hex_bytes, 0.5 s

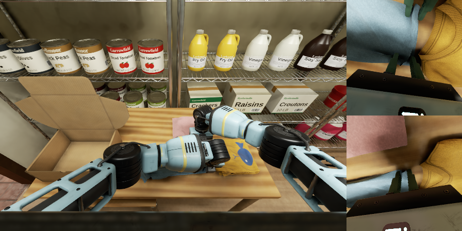R 139 623 395, 1 97 -26, 100 0 4, 17. L 145 620 289, -5 98 19, 100 4 4, 31. Base. Head 0 44. Camera 1438, 0 69 72, 100 0 0

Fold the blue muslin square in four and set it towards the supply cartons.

800800800800800800D6C8058197F78417FF80DB6C800800800800800
